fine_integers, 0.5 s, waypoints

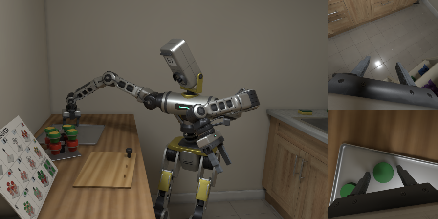R 83 -801 24, -22 -26 -94, -77 63 0, 74. L 572 298 179, 11 58 -81, 98 -19 0, 72. Base. Camera 1516 439 607, -90 -36 -24, -38 92 4
8313,-80074,2352,12087,-25482,2064,7383,57189,29815,17867,-20563,-16924,-6667,7177,0,0,0

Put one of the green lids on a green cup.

8316,-80117,2243,12096,-25473,2080,5483,57186,29835,17863,-20561,-16926,-6666,7177,-1,-2,-2
